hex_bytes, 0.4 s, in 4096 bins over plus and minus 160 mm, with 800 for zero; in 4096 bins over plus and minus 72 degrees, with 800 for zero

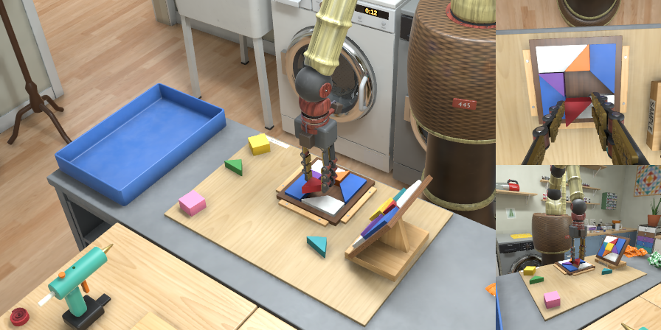R 60 1114 1247, 0 100 -1, 77 0 -63, 46. Camera 1194, -7 64 76, 99 10 0

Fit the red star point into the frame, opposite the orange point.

8238058A47FF8027F2B20
